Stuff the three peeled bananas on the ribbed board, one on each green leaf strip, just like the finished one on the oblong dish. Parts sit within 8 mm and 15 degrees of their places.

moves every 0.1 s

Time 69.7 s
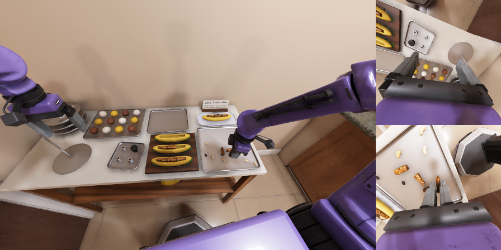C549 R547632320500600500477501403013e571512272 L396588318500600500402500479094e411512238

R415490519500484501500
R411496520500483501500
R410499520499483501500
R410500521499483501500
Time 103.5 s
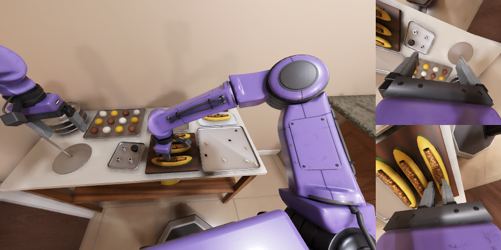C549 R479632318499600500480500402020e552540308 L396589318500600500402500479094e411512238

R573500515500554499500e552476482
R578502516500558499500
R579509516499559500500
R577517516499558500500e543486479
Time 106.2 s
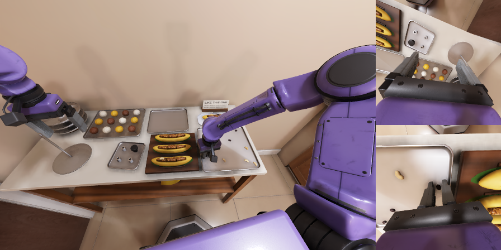C549 R521650327500600500402500478018e573534302 L396588318500600500402500479094e411512238

hold
hold
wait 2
R500493500
R499484499500499500500
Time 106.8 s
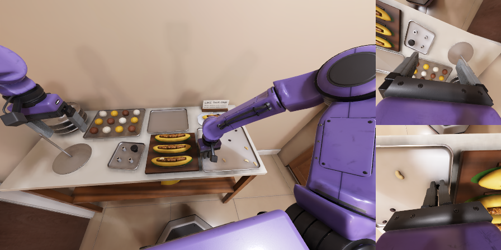C549 R521650326500600500402500478010e573534302 L396588318500600500402500479094e411512238

R494470498500494500500e511491488
R486460495500488500500e511490487
R473458493500477500500e505492491
R461462489500467500500e494496499
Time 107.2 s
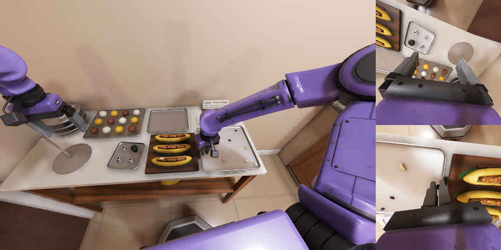C549 R516638325500600500407500464010e576531298 L396588318500600500402500479094e411512238

R450475487500457500500e482504509
R443486485500451500500e472510517
R440495484500448500500e465515521
R439498483500448500500e461518522
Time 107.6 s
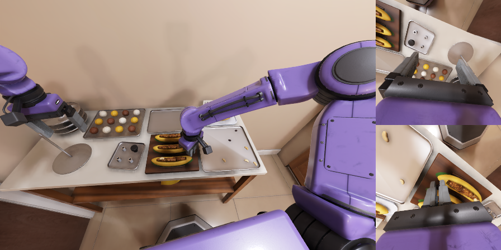C549 R499633321500600500437500422010e569532302 L396588318500600500402500479094e411512238

R442500484500451500500e462519520
R447500485500455500500e464519517
R459500488500465501500
R471500492500475501500
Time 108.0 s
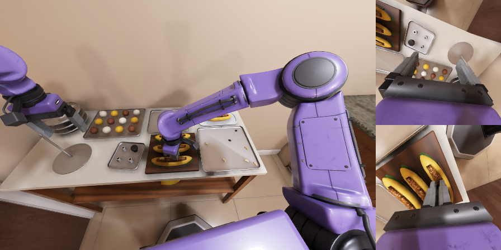C549 R483633317501600500480500402010e557538307 L396589318500600500402500479094e412512238

R484500495501486501500
hold
R498500499
hold
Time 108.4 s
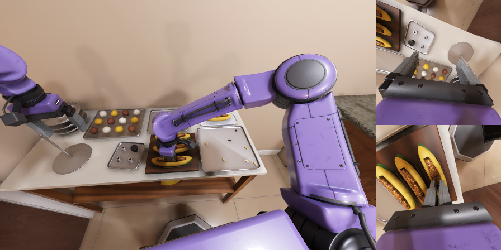C549 R480633316500600501488501401010e554539308 L396588318500600500402500479094e411512238

hold
R501503501499500500500
R501506501
R501508501
R500508500
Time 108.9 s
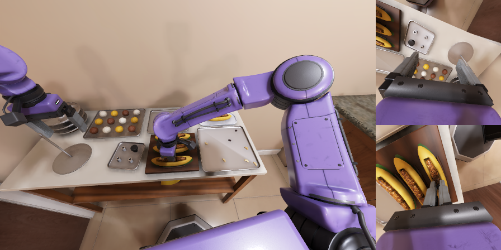C549 R480635316500600500488500401010e554540309 L396588318500600500402500479094e411512238

hold
R500503500500501500515
hold
hold
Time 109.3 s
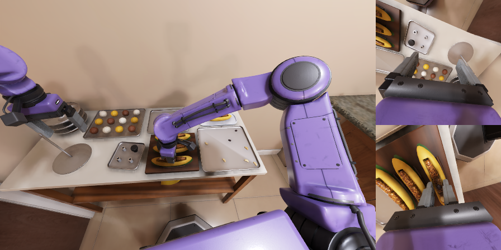C549 R480636316500600500487500401025e554541309 L396588318500600500402500479094e411512238

hold
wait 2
R500493500
R500487500
R500486500
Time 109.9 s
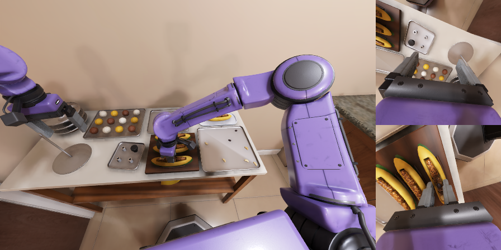C549 R480634316500600500487500401025e554540309 L396588318500600500402500479094e411512238

R503489500500501500500
R511494500500504500500
R523497501500509500500e521495496
R541499503500517500500e536492493
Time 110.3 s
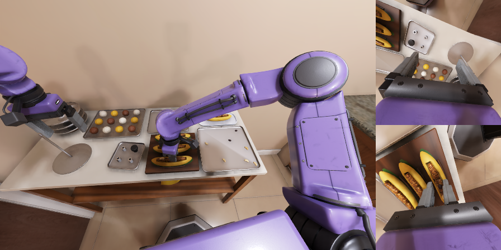C549 R484632316500600500482500402025e557538307 L396589318500600500402500479094e412512238

R558500505500524500500e549490488
R571500507500530500500e559489481
R578500506500533500500e565491475
R581502506500534499500e567495470
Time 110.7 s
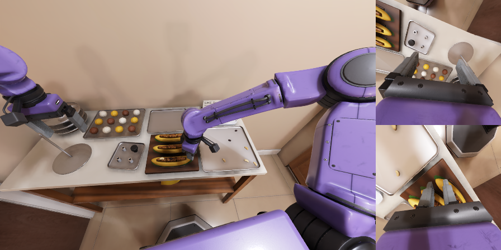C549 R506632318499600500453500412025e574535302 L396589318500600500402500479094e411512238

R582505506499534499500
R581514506499534499500
R578523506499533499500e556513470
R568532504500529499500e545517478
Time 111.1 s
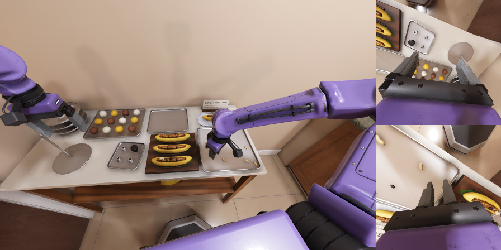C549 R531636320499600500424499435025e594536292 L396588318500600500402500479094e411512238

R555536503500523499500
R537532502500515499500
R521525501500509499500
R509514501
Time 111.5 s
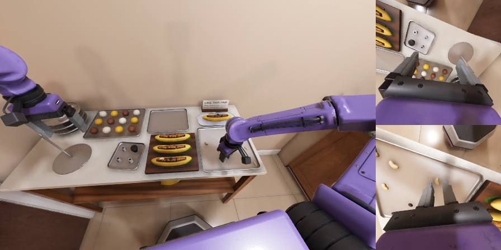C549 R542646321499600500414499449025e603541288 L396589318500600500402500479094e411512238

hold
hold
R501501500
hold
hold
